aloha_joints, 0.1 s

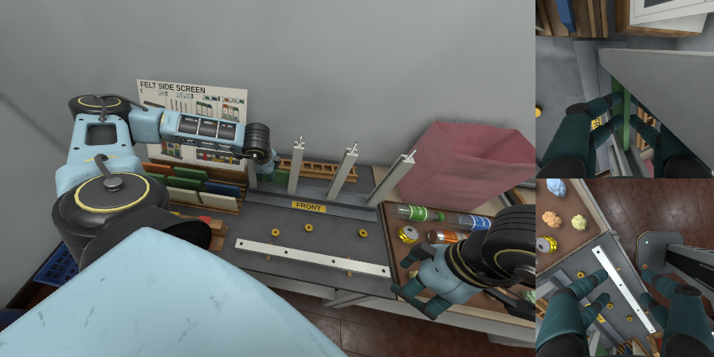R joints 92 48 -92 130 -89 89 82, 346 -125 238, 0 0 -100, -100 0 0, 42, tips 18 -29 131, 19 29 131, -19 29 131, -19 -29 131. L joints 68 80 -88 127 -127 69 84, 439 327 151, 36 12 -92, 81 46 38, 5, tips 18 12 131, 19 -9 129, -19 -9 129, -19 12 131. Torso joints 750. Base. Head 41 52. Camera 110 49 663, 46 40 -79, 65 -76 0
[1.185, 1.396, -1.530, 2.211, -2.221, 1.206, 1.462, 0.05, 0.018, 0.012, 0.131, 0.019, -0.009, 0.129, -0.019, -0.009, 0.129, -0.019, 0.012, 0.131, 1.604, 0.842, -1.603, 2.276, -1.562, 1.554, 1.429, 0.38, 0.018, -0.029, 0.131, 0.019, 0.029, 0.131, -0.019, 0.029, 0.131, -0.019, -0.029, 0.131, 0.750, 0.000, 0.000, 0.000, 0.707, 0.913]

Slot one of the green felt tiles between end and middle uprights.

[1.174, 1.368, -1.610, 2.171, -2.296, 1.140, 1.502, 0.00, 0.018, 0.005, 0.128, 0.019, -0.001, 0.126, -0.019, -0.001, 0.126, -0.019, 0.000, 0.125, 1.605, 0.842, -1.602, 2.275, -1.561, 1.555, 1.429, 0.38, 0.018, -0.029, 0.131, 0.019, 0.029, 0.131, -0.019, 0.029, 0.131, -0.019, -0.030, 0.131, 0.750, 0.000, 0.000, 0.000, 0.707, 0.913]
